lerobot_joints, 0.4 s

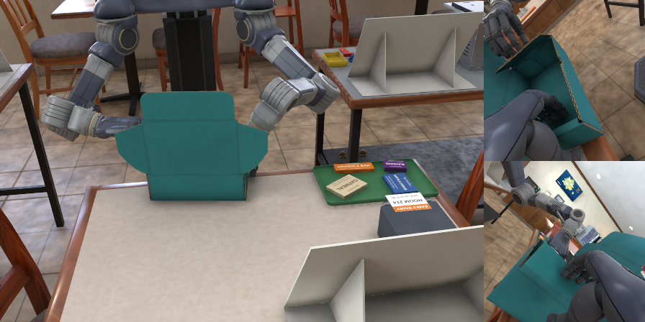R joints 46 48 -50 86 101 -79 -66, 511 -109 849, 20 52 -83, 8 83 55, 61, tips 15 8 125, 21 83 126, 5 86 125, -13 86 122, -27 88 109. L joints 32 63 -60 74 84 -90 -58, 515 106 774, 1 4 -100, 3 100 4, 54, tips 15 -13 124, 21 -81 126, 4 -82 125, -13 -82 121, -27 -84 109. Torso joints 410. Base. Camera 1588 31 1428, -86 7 -50, 10 99 -4
{"right_j1.pos": 46.4, "right_j2.pos": 47.7, "right_j3.pos": -49.7, "right_j4.pos": 85.5, "right_j5.pos": 100.6, "right_j6.pos": -78.6, "right_j7.pos": -65.7, "right_grip.pos": 64, "right_thumb_x.pos": 14.9, "right_thumb_y.pos": 8.4, "right_thumb_z.pos": 124.6, "right_index_x.pos": 21.3, "right_index_y.pos": 83.4, "right_index_z.pos": 125.5, "right_middle_x.pos": 4.6, "right_middle_y.pos": 85.7, "right_middle_z.pos": 125.2, "right_ring_x.pos": -12.6, "right_ring_y.pos": 86.0, "right_ring_z.pos": 121.7, "right_little_x.pos": -27.4, "right_little_y.pos": 87.8, "right_little_z.pos": 109.3, "left_j1.pos": 31.9, "left_j2.pos": 62.9, "left_j3.pos": -60.4, "left_j4.pos": 74.3, "left_j5.pos": 84.3, "left_j6.pos": -89.7, "left_j7.pos": -58.1, "left_grip.pos": 56, "left_thumb_x.pos": 15.2, "left_thumb_y.pos": -12.7, "left_thumb_z.pos": 124.3, "left_index_x.pos": 20.9, "left_index_y.pos": -81.0, "left_index_z.pos": 125.7, "left_middle_x.pos": 3.9, "left_middle_y.pos": -81.5, "left_middle_z.pos": 125.5, "left_ring_x.pos": -12.6, "left_ring_y.pos": -81.7, "left_ring_z.pos": 121.4, "left_little_x.pos": -27.3, "left_little_y.pos": -83.7, "left_little_z.pos": 109.0, "t1.pos": 410.1, "forward.pos": 0.0, "left.pos": 0.0, "turn_left.pos": 0.0}

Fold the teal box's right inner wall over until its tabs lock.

{"right_j1.pos": 43.4, "right_j2.pos": 40.7, "right_j3.pos": -47.0, "right_j4.pos": 79.6, "right_j5.pos": 106.4, "right_j6.pos": -77.7, "right_j7.pos": -79.9, "right_grip.pos": 65, "right_thumb_x.pos": 14.9, "right_thumb_y.pos": 8.5, "right_thumb_z.pos": 124.6, "right_index_x.pos": 20.3, "right_index_y.pos": 86.4, "right_index_z.pos": 125.5, "right_middle_x.pos": 3.9, "right_middle_y.pos": 86.3, "right_middle_z.pos": 126.0, "right_ring_x.pos": -12.6, "right_ring_y.pos": 86.1, "right_ring_z.pos": 121.7, "right_little_x.pos": -27.3, "right_little_y.pos": 87.5, "right_little_z.pos": 109.4, "left_j1.pos": 31.7, "left_j2.pos": 62.7, "left_j3.pos": -61.4, "left_j4.pos": 73.9, "left_j5.pos": 83.2, "left_j6.pos": -89.5, "left_j7.pos": -58.2, "left_grip.pos": 59, "left_thumb_x.pos": 15.2, "left_thumb_y.pos": -12.7, "left_thumb_z.pos": 124.3, "left_index_x.pos": 21.8, "left_index_y.pos": -85.0, "left_index_z.pos": 125.9, "left_middle_x.pos": 3.9, "left_middle_y.pos": -82.6, "left_middle_z.pos": 126.4, "left_ring_x.pos": -12.6, "left_ring_y.pos": -81.7, "left_ring_z.pos": 121.3, "left_little_x.pos": -27.1, "left_little_y.pos": -83.5, "left_little_z.pos": 109.0, "t1.pos": 409.4, "forward.pos": 0.0, "left.pos": 0.0, "turn_left.pos": 0.0}
